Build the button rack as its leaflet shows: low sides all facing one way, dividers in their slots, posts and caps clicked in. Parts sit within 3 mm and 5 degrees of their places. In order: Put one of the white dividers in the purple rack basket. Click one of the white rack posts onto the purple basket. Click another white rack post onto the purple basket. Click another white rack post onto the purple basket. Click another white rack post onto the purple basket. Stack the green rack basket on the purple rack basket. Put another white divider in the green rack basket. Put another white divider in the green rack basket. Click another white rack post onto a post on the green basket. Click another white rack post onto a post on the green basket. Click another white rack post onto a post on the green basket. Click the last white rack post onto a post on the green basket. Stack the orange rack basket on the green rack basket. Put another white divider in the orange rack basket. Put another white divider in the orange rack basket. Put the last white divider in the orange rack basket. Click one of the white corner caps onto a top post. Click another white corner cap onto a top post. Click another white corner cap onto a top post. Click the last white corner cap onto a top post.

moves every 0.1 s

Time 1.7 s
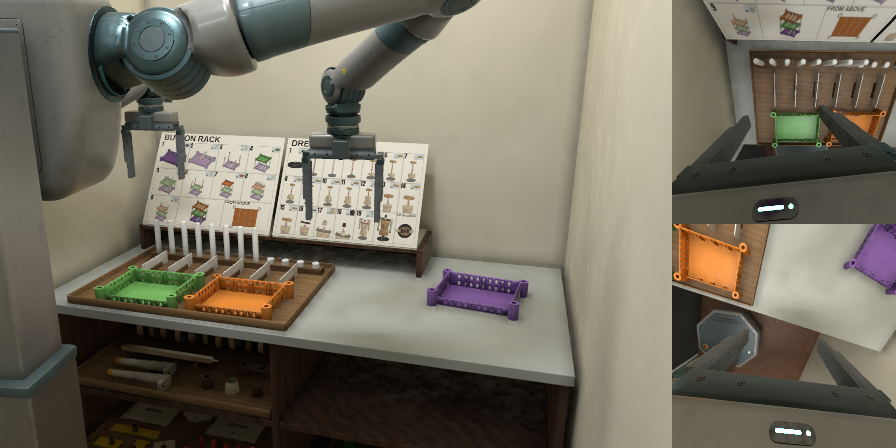C517 R506591555500600500599500488128e544479493 L382590655500600500599500488128e329553596

R499499499 L499499499
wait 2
R500498498500501500500
R501498497500503500500
R502498497501504500500
R503498497501505500500
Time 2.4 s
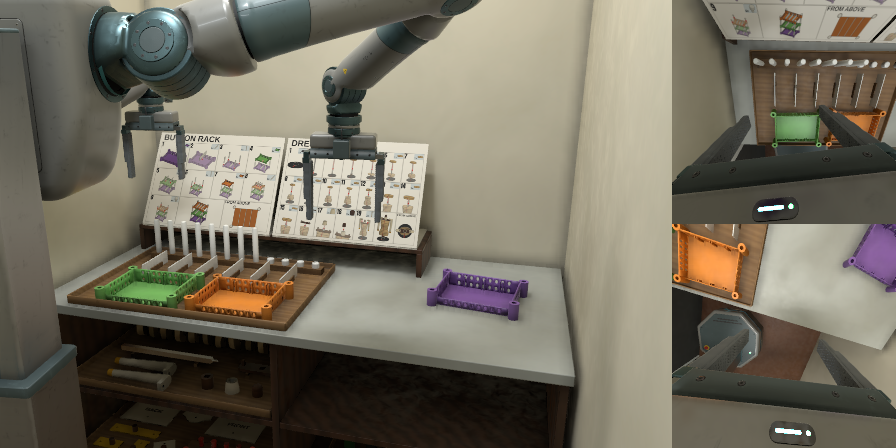C517 R506591555500600500599500486128e544479492 L382590655500600500599500488128e329553596

R504498497501506500500e502507493
R505499496500507500500e503508491
R505499496500508501500e503510490
R504499495500509501500e503511489
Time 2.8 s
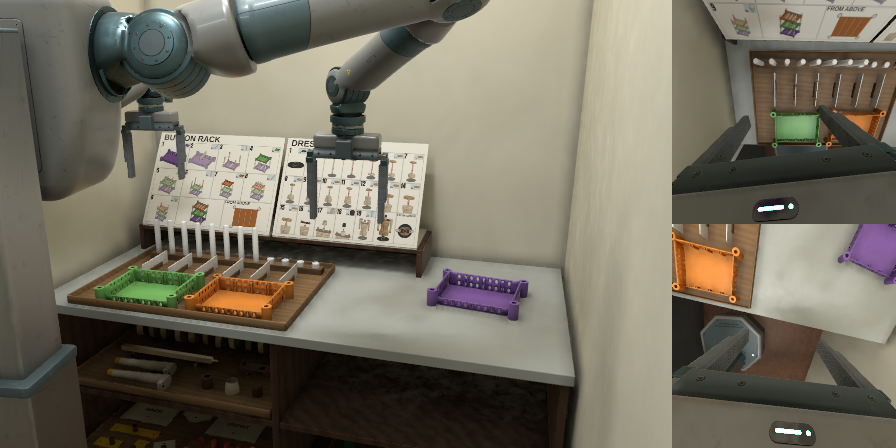C517 R508591554499600501598501478128e545481489 L382591655500600500599500488128e329553596

R504499496501510501500e503512488
R503500495501511501500e503514488
R503501496501511502500e503516488
R502502496500512502500e504519488
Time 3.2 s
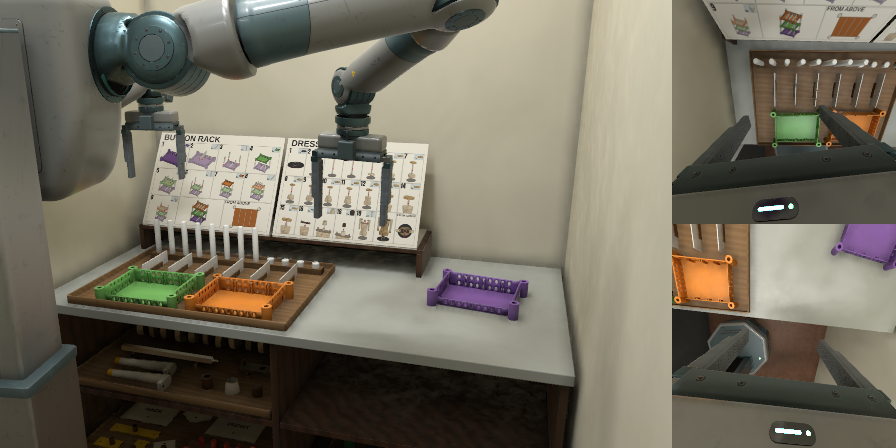C517 R510591553497600502594503466128e545485484 L382590655500600500599500488128e329553596

R501502497500512503500e504522488
R499503498500512503500e504525489
R497504499500512503500e504527490
R495505500500512504500e504530489
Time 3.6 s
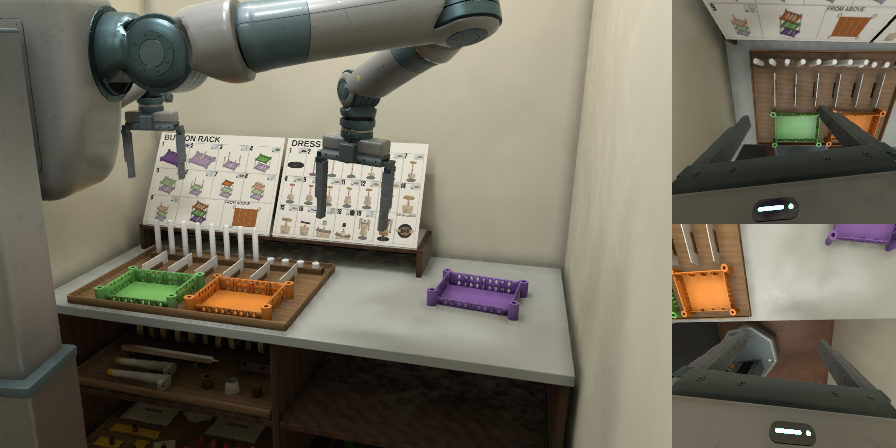C517 R510592553494600502588506454128e547491480 L382590655500600500599500488128e329553596

R493505501500512504500e503532493
R492505503500512504500e503533494
R489505505500512505500e502532499
R487505507499512505500e502534502
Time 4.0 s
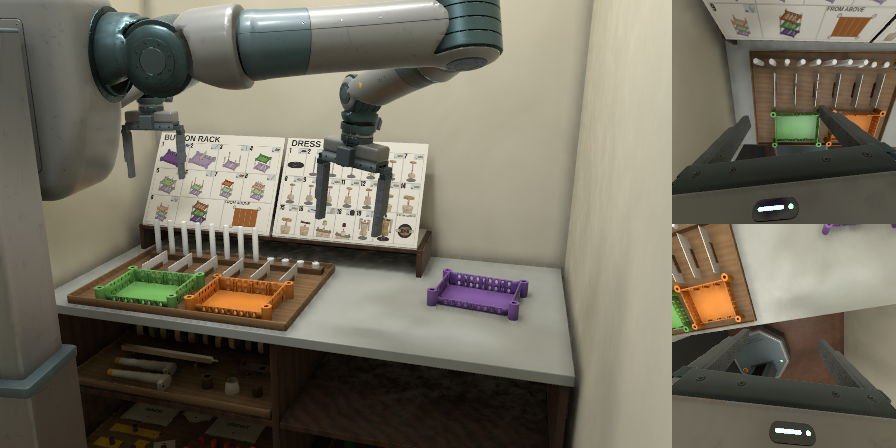C517 R508594554489599503580511442128e547500478 L382590655500600500599500488128e329553596

R485505509499511505500e501534505
R483505510499510505500e501535508
R481504512499509505500e501533512
R480503513498509504500e500532515
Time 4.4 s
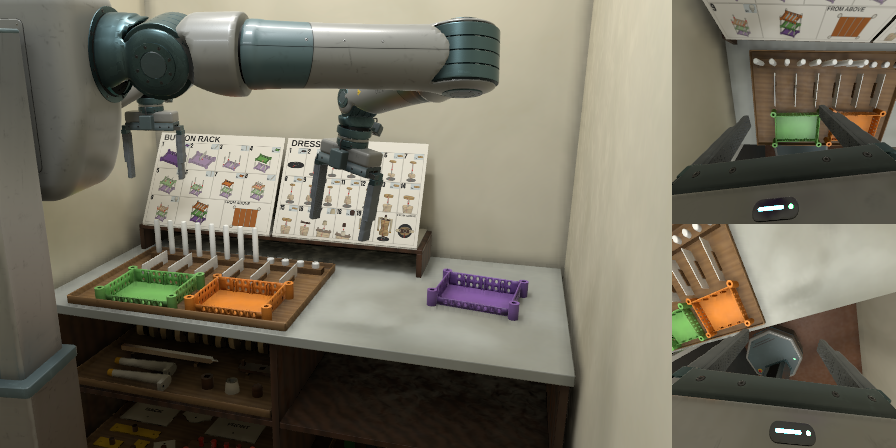C517 R503596557484599503572514432128e548509479 L382590655500600500599500488128e329553596

R478501516498508504500e499531520
R476500518498508504500e498530524
R476499519498507503500e498525526
R476498519498506503500e497522528
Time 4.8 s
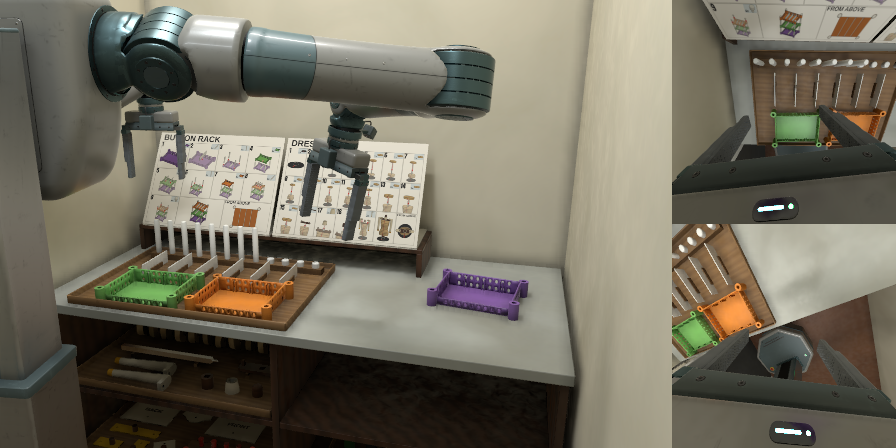C517 R496597563480598503565516425128e547519486 L382591655500600500599500488128e329553596

R477496520498505502500e497518530
R477494520498504501500e496515532
R478493520498504500500e495512534
R478491520498503499500e495508535
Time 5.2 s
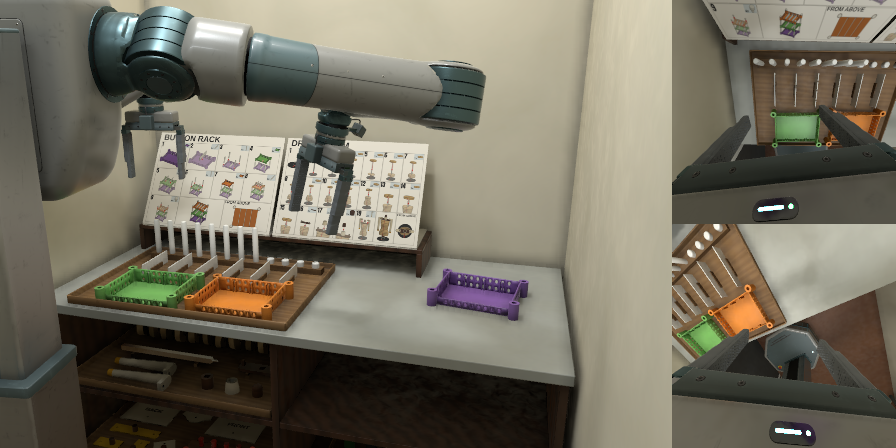C517 R488596570478598501560515421128e546524496 L382590655500600500599500488128e329553596

R480490520498503499500e494505536
R481488519498502498500e494501536
R483487519499502497500e494499534
R484486518499502497500e493497534
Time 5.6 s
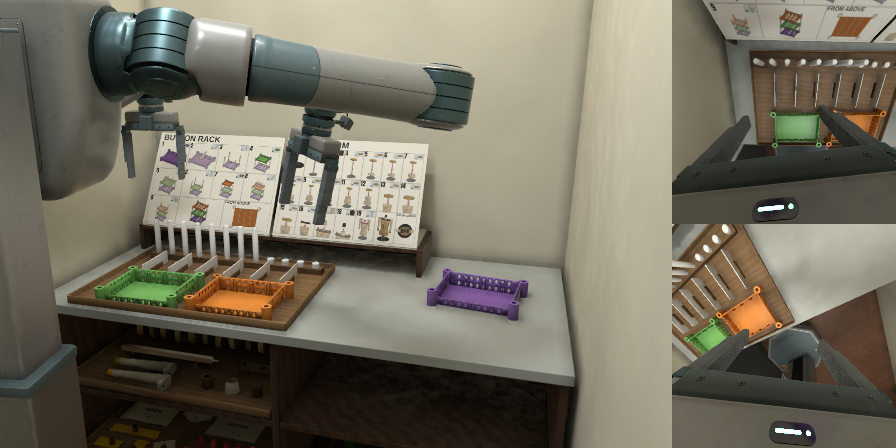C517 R483593576480598499558512419128e544524507 L382591655500600500599500488128e329553596

R485486517499502496500e493495533
R486485516499502496500e492491533
R489485515499502495500e492490531
R490484514500502495500e492490528
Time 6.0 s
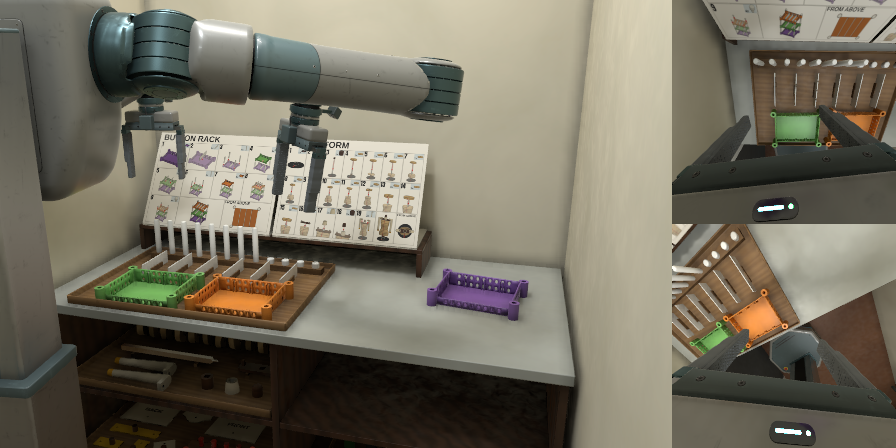C517 R478588583485599499556508418128e542522517 L382590655500600500599500488128e329553596

R492485513500502495500e491488528
R493485512500502494500e492486526
R494485511500502495500e491486525
R495485510500502495500e492487522
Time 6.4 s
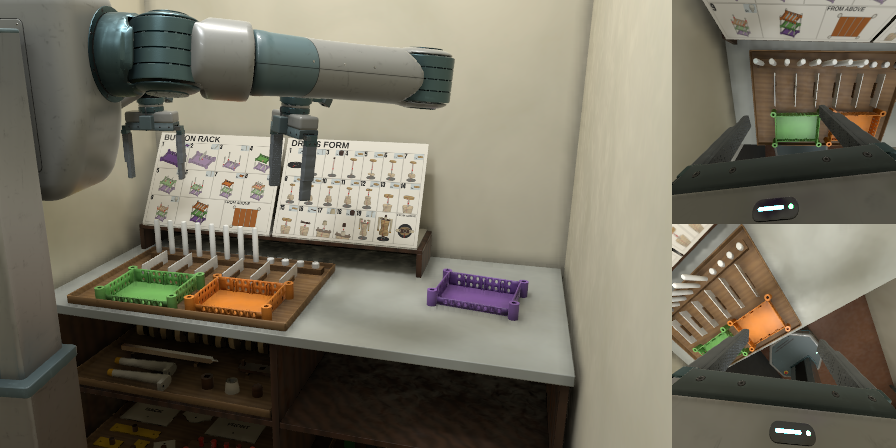C517 R476583587491600499555504416128e539517525 L382591655500600500599500488128e329553596

R496486509500501495500e493489519
R497488508501501495500e494488516
R497489507501501496500e495489513
R498490505501501496500e495490512
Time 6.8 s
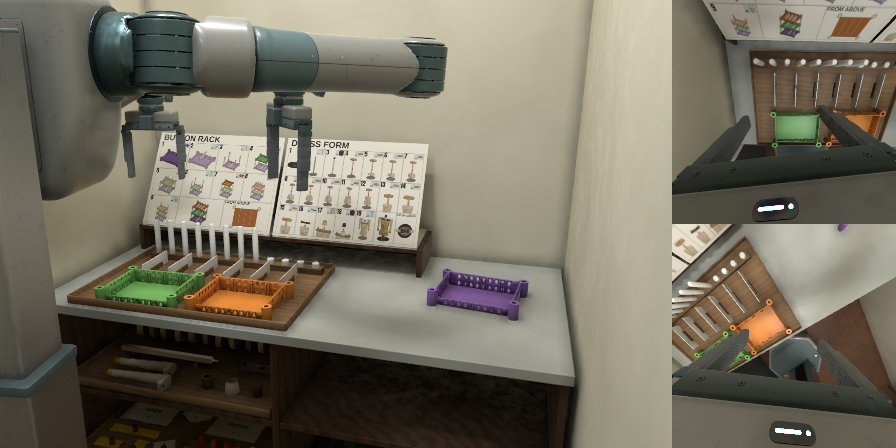C517 R475580590496600499554501416128e537513531 L382590655500600500599500488128e329553596

R498491504500501497500e496492510
R499493503500501497500e497494508
R498494502e497496507
R499496501e497497506
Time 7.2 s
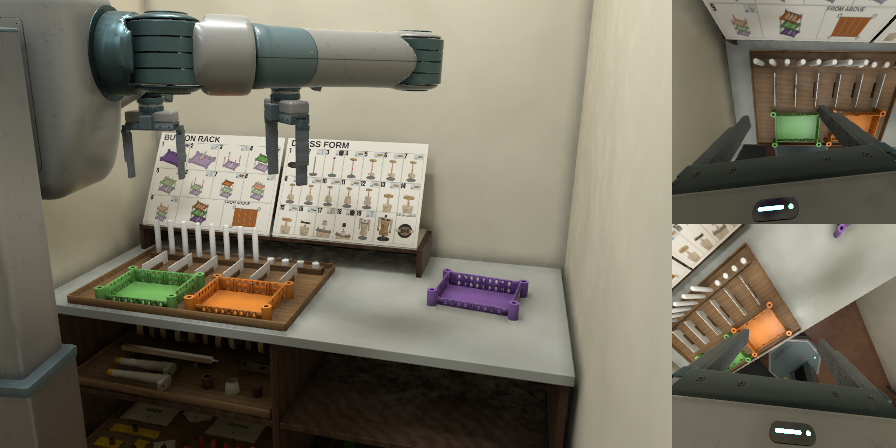C517 R475577592499600499553500415128e536510533 L382590655500600500599500488128e329553596

hold
hold
hold
hold
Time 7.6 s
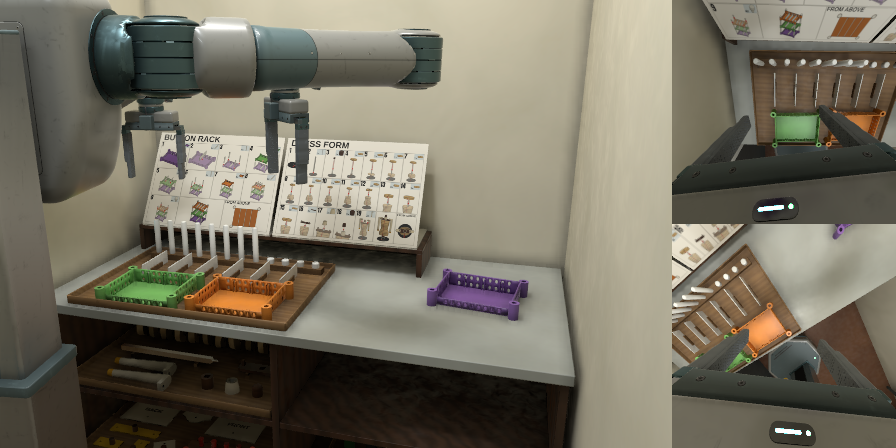C517 R475577592500600499553500415128e536510533 L382590655500600500599500488128e329554596

hold
hold
hold
R497498498
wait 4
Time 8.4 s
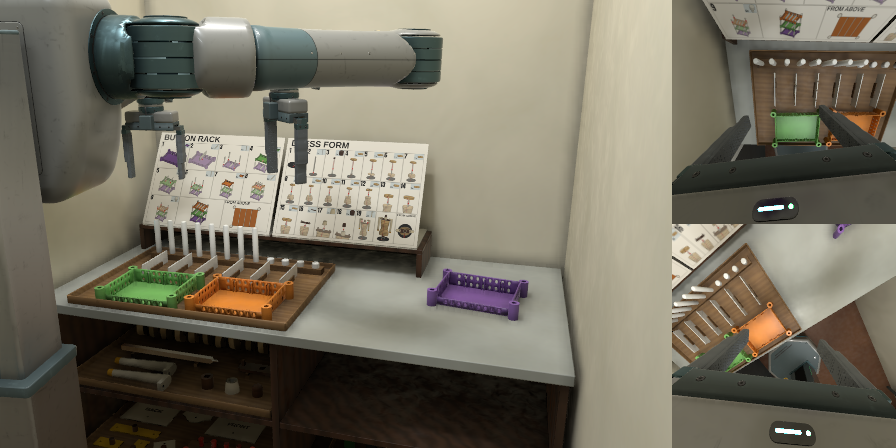C517 R474577592499600499553500415128e536510533 L382590655500600500599500488128e329554596

L505493498501500498500e500492502
L513486498501500496500e498486504
L524475497502500492500e497479508
L532468495503501490500e496476510
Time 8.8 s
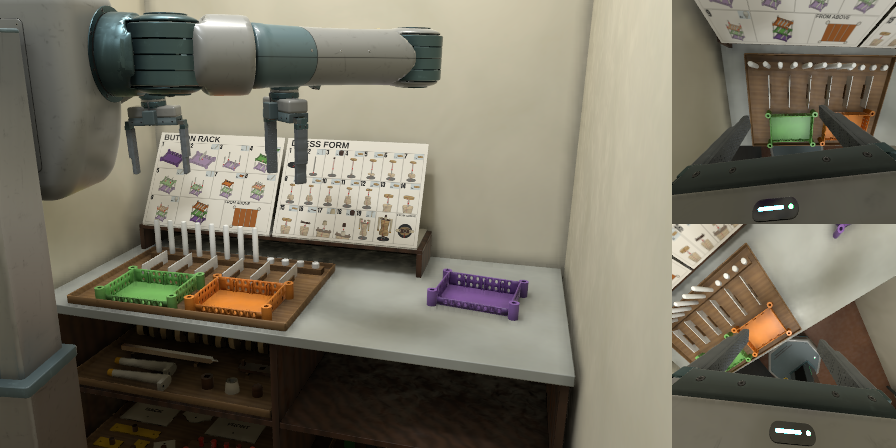C517 R474577592499600499553500415128e536509533 L387586655505600501599495488128e328551597

L540458492504501487500e494471512
L544453490505501484500e491468513
L546448486505501482500e486466512
L545446482505501480500e487472510
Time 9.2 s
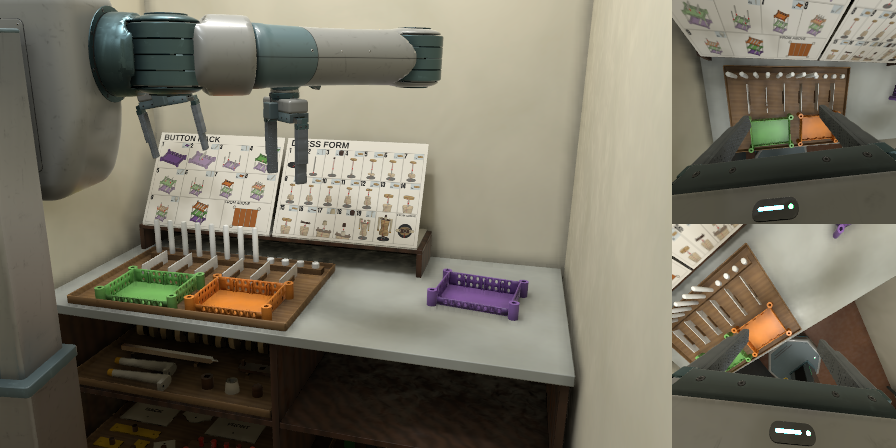C517 R475577591499600499553500415128e536509533 L400573652518598507598483486128e325541601

L498500499500500500500
hold
hold
L500499499
